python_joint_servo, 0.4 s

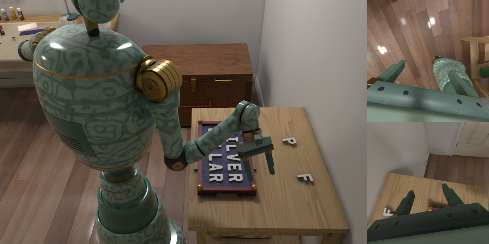R joints -1 3 52 129 30 -153 -58, 121 -563 181, -37 -48 -79, -79 61 0, 69. L joints 23 67 -46 108 87 -89 61, 349 383 73, 0 0 -100, 0 -100 0, 110. Torso joints 419. Base. Camera -613 -767 1055, 62 43 -65, 53 -84 -5
right.servo_j([-0.016, 0.053, 0.905, 2.257, 0.516, -2.662, -1.016])
right.gripper.move(0.069)
left.servo_j([0.398, 1.162, -0.800, 1.883, 1.511, -1.558, 1.070])
left.gripper.move(0.110)
torso.move(0.419)
base.move(0.000, 0.000, 0.000)

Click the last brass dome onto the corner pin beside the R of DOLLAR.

finish()
